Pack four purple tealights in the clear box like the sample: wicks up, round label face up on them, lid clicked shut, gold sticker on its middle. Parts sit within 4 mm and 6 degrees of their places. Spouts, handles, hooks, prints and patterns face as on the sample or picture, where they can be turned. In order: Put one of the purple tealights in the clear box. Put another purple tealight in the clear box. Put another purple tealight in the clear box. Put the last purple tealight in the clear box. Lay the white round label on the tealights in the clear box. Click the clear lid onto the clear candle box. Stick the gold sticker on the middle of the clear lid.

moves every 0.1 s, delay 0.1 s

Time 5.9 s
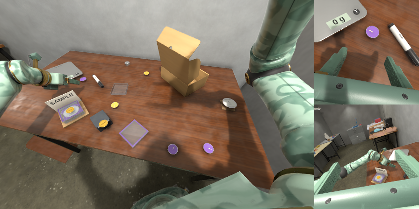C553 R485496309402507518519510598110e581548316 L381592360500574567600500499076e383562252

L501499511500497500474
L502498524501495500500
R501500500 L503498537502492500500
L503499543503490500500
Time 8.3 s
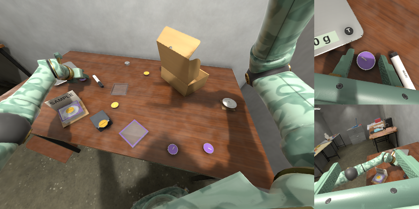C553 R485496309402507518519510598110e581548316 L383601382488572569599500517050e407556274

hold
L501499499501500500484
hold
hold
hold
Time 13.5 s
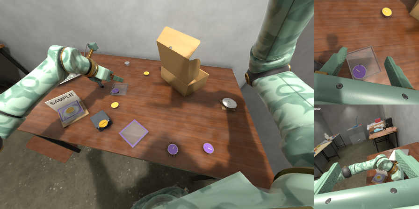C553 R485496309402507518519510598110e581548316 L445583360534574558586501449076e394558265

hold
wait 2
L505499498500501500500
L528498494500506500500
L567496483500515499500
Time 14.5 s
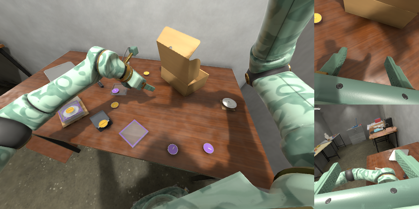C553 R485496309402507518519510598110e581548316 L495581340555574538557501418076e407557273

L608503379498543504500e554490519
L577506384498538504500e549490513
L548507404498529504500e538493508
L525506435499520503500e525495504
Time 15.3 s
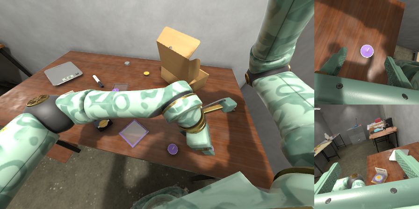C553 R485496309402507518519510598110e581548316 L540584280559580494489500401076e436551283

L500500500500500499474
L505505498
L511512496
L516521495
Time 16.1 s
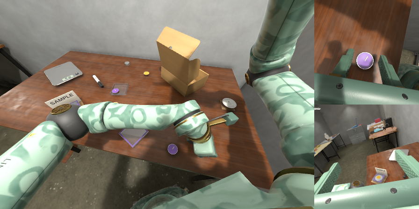C553 R485496309402507518519510598110e581548316 L548598277560580493489500401050e443559281

hold
hold
L500499499500500500484
hold
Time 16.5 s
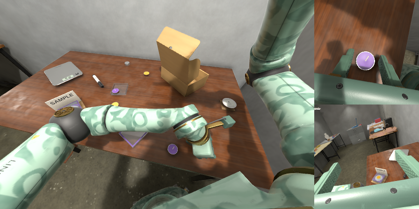C553 R485496309402507518519510598110e581548316 L548600277560580493489500401036e443560281

hold
hold
L497490503500499500500
L492481507500496500500
L479480517500491500500
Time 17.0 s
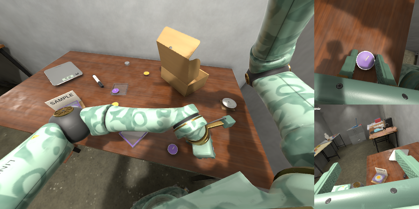C553 R485496309402507518519510598110e581548316 L548598278560580494490500401036e443560281

L467485527500486500500
L461489532500483499500
L460491532500483500500
L460493532500483500500
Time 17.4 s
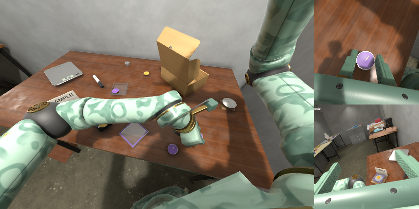C553 R485496309402507518519510598110e581548316 L536591288561579505509500400036e430556281

L460493533500483500500
L459494533500483500500
L460495533500483500500
L459496533501482501500
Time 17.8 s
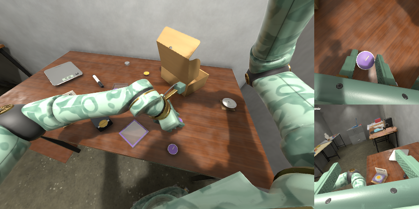C553 R485496309402507518519510598110e581548316 L516588304557579522536499407036e413554277

L459496532500483501500
L459497532500483500500
L458498533500482500500
L458500533501482500500
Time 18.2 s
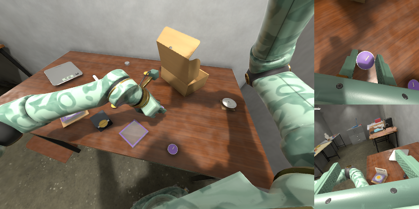C553 R485496309402507518519510598110e581548316 L498587319549579535559499419036e403553273

L458500533501483501500
L458502532500483501500
L458502532500483500500
L458503532500483500500
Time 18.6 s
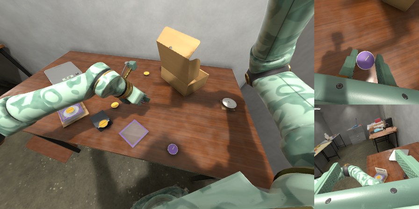C553 R485496309402507518519510598110e581548316 L479588333538580547578499437036e397552269

L458504532501482500500
L458505531501482500500
L459505530500483500500
L465504525500486501500
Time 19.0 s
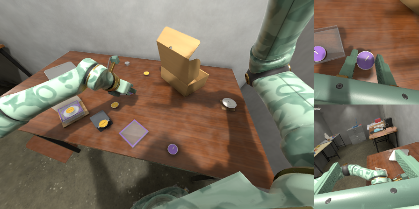C553 R485496309402507518519510598110e581548316 L461590347526579555591499459036e395553267

L475503518501490501500
L487501510501494501500
L496500503
L500499499500500500500
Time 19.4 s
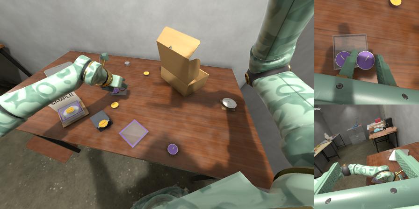C553 R485496309402507518519510598110e581548316 L452592354518580558596499471036e395553267

hold
hold
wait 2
L501500500
hold
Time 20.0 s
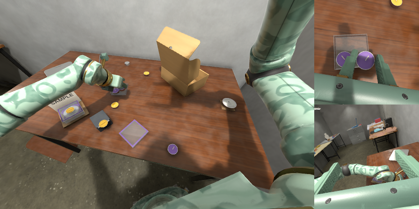C553 R485496309402507518519510598110e581548316 L452592354518580558596499471036e395553267

L501500499
hold
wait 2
L497503507
L494508514
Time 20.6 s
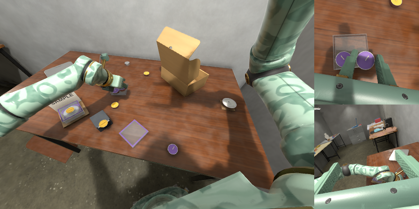C553 R485496309402507518519510598110e581548316 L452592354518580558596499471036e396553268

L494511512
L497511506
L499508500
L500506496
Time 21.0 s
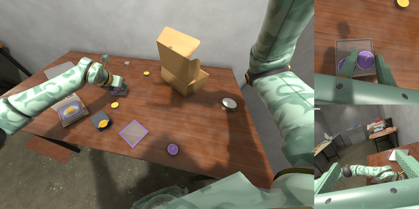C553 R485496309402507518519510598110e581548316 L450597358518580558596499471036e398555268

L500503493
L500501493
L501500495
hold
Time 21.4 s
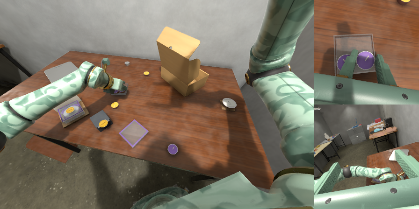C553 R485496309402507518519510598110e581548316 L450598356518580558596499471036e396556267

hold
hold
L500499499500500500503
hold
hold
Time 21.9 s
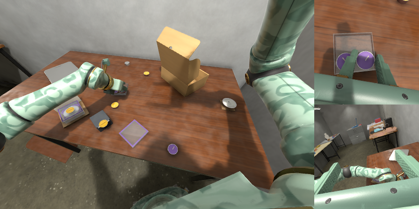C553 R485496309402507518519510598110e581548316 L450598356518580558596499471039e396556267

hold
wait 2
L503489498500501501537
L508480495500502501500
L521480486500507500500
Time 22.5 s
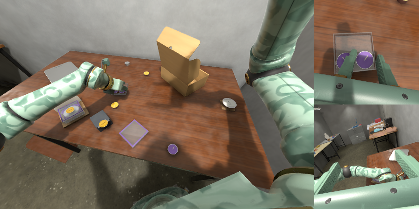C553 R485496309402507518519510598110e581548316 L451595355518580558596500470063e396554268

L535485477500511500500
L541488473499513501500
L543489472499514501500
L543490471499514501500
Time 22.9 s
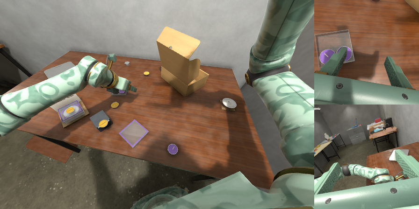C553 R485496309402507518519510598110e581548316 L464590347525580555591501458076e397552269

L542492471499513500500
L535496476499511500500
L526498483499509500500
L514498490
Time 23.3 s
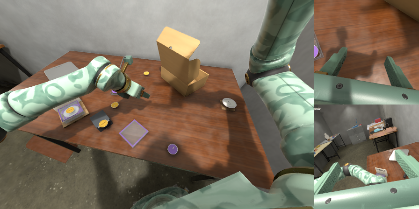C553 R485496309402507518519510598110e581548316 L482587335534581548580501440076e402550272

hold
hold
hold
hold
B500501499
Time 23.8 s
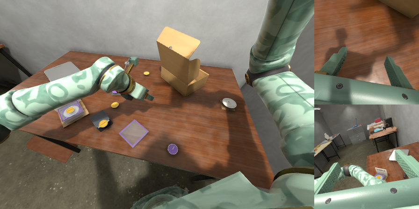C553 R485496309402507518519510598110e581548316 L484586333536581546579501438076e402550273

B502506492
B505516478
B508528462
B511538448
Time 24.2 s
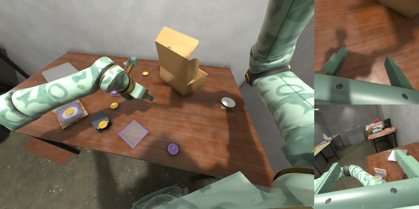C553 R485496309402507518519510598110e581548315 L484586333536581546579501439076e401550274

B514546438
B516550432
B517551430
B517550431
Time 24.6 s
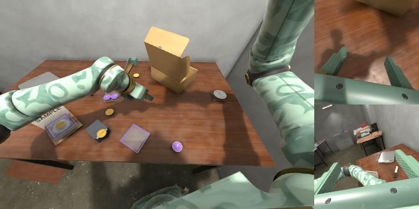C553 R485496309402507518519510598110e581548314 L484586334536581546579501439076e401550275

B515546437
B512538448
B509530460
B505519474
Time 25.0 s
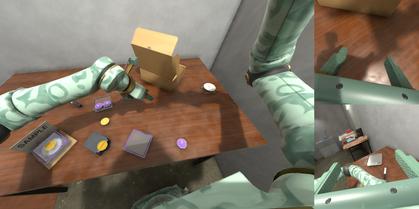C553 R485496309402507518519510598110e581548315 L484586334536581546579500438076e402550274

B502508489
B499508489
B497517477
B495530460
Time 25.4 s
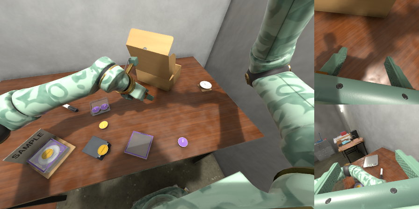C553 R485496309402507518519510598110e580548316 L484586333536581546579501438076e402550272

B494540447
B493547437
B494552432
B494554429
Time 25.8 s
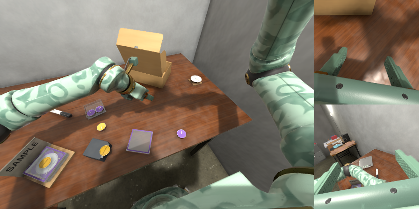C553 R485496309402507518519510598110e581548313 L484586333536581546579501439076e401550274

B494551431
B494546438
B494538449
B495528462
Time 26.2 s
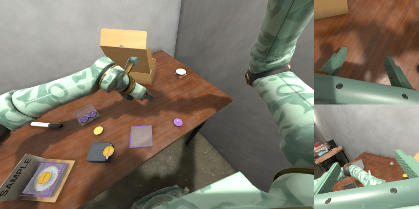C553 R485496309402507518519510598110e581548314 L484586334536581546579501438076e402550274

B497517478
hold
hold
hold
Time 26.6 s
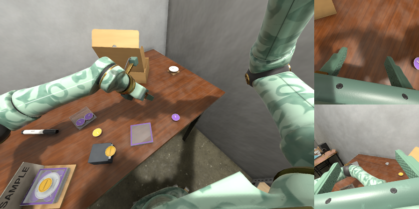C553 R485496309402507518519510598110e581548316 L484586334536581546579501439076e402550273

hold
hold
hold
hold
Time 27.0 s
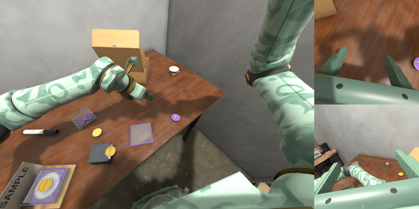C553 R485496309402507518519510598110e581548316 L484586334536581546579501438076e402550273

L508499494500503500500
L517499487500506500500
L527501480499509501500
L534502476499511501500
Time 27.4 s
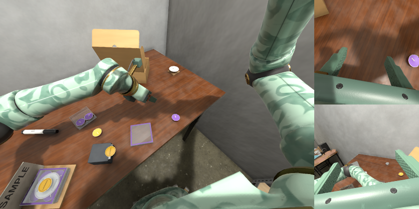C553 R485496309402507518519510598110e581548316 L489586330538581544575501434076e403550273

L538504474499512500500
L538506474499512500500
L537507474499513501500
L536507475500512501500
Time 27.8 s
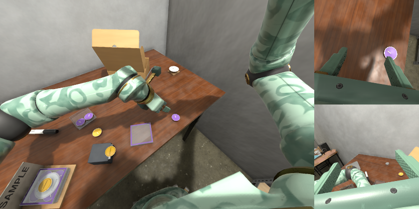C553 R485496309402507518519510598110e581548316 L507589318545582534560500420076e413551278

L529506479500510500500
L521505485499507500500
L511502492
L504500497500501500500
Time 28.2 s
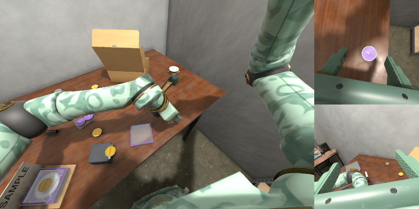C553 R485496309402507518519510598110e581548316 L516591311548583529552500414076e420553280

hold
hold
hold
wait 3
L506509502500500499474
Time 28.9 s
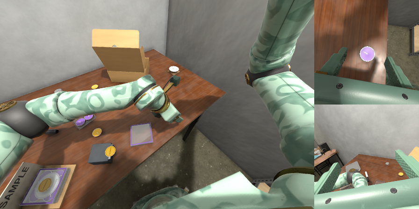C553 R485496309402507518519510598110e581548316 L516591311548583529551500414076e420553280

L513518503
L512521503
L506519501
L502512499
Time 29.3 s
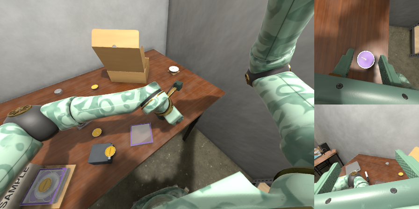C553 R485496309402507518519510598110e581548316 L520598312549583529551500414050e423557280

hold
hold
L500499500
L500499500500500500484
hold
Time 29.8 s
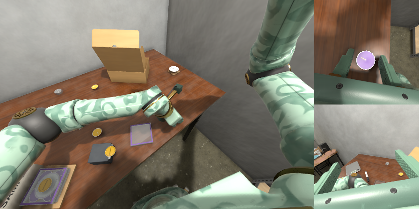C553 R485496309402507518519510598110e581548316 L521601312549582529551500414048e424559279

hold
hold
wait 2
L496489500
L489480500500498500500
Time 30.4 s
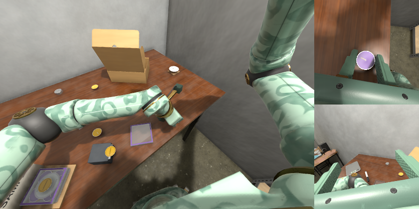C553 R485496309402507518519510598110e581548316 L521600312549583529551499414036e424559279

L472479500501494500500
L457483499500490500500
L449487500500488500500
L447491500500488500500
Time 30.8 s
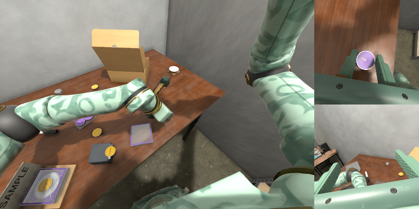C553 R485496309402507518519510598110e581548316 L504591313545582535562500421036e410553276

L447493500500488500500
L447494500500488500500
L446495499499487500500
L445496499499487500500
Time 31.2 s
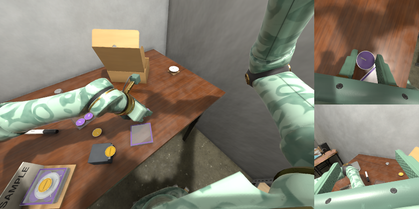C553 R485496309402507518518510598110e581548316 L484589313539582542573500432036e397552269

L446497500500488501500
L446497500500488501500
L447498499500488500500
L447500499500488500500
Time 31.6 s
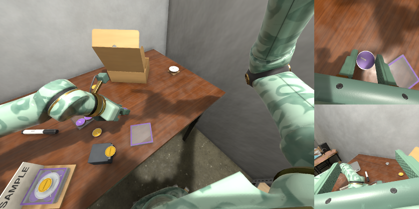C553 R485496309402507518518510598110e581548316 L458588313530582549586500448036e379550251

L446502500500487500500
L447503499499487500500
L447504499500488500500
L447505499500488501500
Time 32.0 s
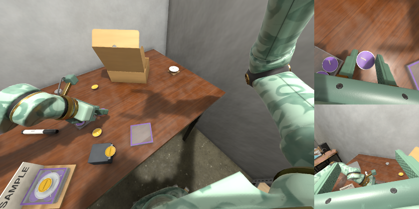C553 R485496309402507518518510598110e581548316 L435589313521582553594499465036e370549235

L446506499500488501500
L449506499500488500500
L457505499500490500500
L468503500500492500500
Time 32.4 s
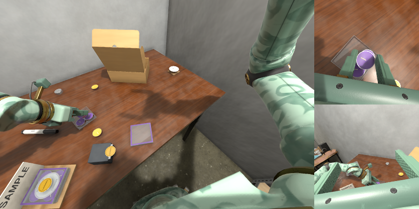C553 R485496309402507518519510598110e581548316 L415592313512582556598499480036e366548225

L483501500
hold
L499500499
hold
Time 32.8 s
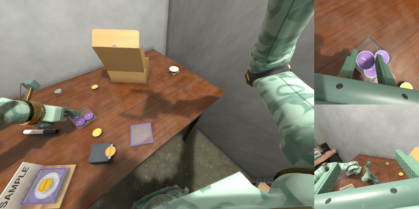C553 R485496309402507518519510598110e581548316 L409592313509582556599499485036e365548220

L500501500
L499506505500499501500
L497512508e502502508
L497513506
L498510501
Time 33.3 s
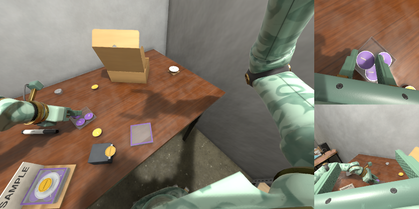C553 R485496309402507518519510598110e581548316 L408596315508582556599500485036e366549222

L496506496
L495502494
L497500496
L499500498
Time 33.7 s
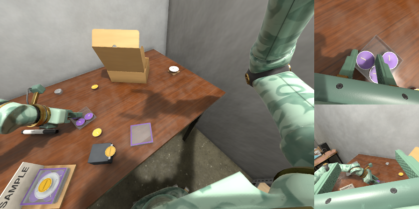C553 R485496309402507518519510598110e581548316 L406598314508582556599500485036e366549220

hold
hold
L500499500500500500503
hold
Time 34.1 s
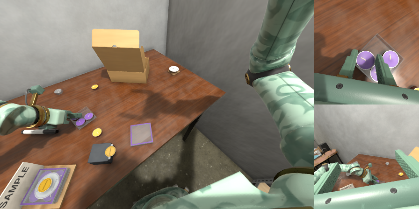C553 R485496309402507518519510598110e581548316 L406598314508582556599500485039e365549220

hold
hold
L499490501500499500537
L495480504500498500500
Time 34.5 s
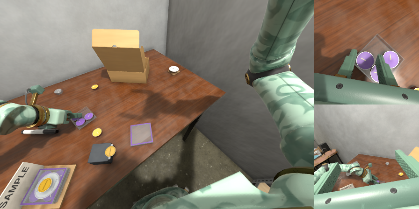C553 R485496309402507518519510598110e581548316 L406598314508582556599500486054e366549220

L483479514501493500500
L470483524501488501500
L463486530501485501500
L462488531501484501500
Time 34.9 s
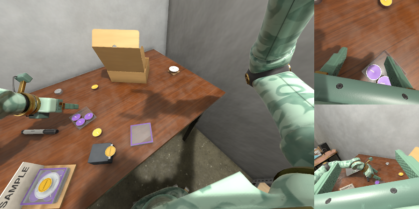C553 R485496309402507518519510598110e581548316 L397590321501582557600500498076e366547223

L462491530501484501500
L462494531502484501500
L461498531502483501500
L461503531502483501500
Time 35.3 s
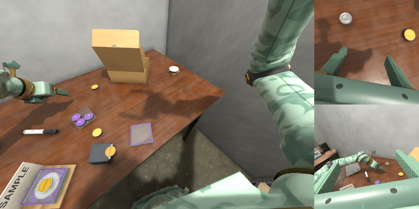C553 R485496309402507518519510598110e581548316 L378587337485581557597500525076e369547235

L461506530502484501500
L463508528502485501500
L470507523501487501500
L479505517501490501500
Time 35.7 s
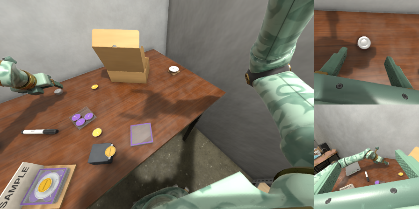C553 R485496309402507518519510598110e581548316 L364590347474580554590500544076e374548244

L489502509
hold
hold
L500500499
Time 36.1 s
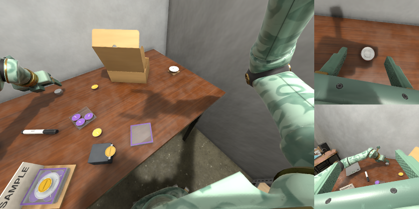C553 R485496309402507518519510598110e581548316 L360591351471580552587500549076e377549250

L499501500500500501474
L499505505
L498510510
L498516511
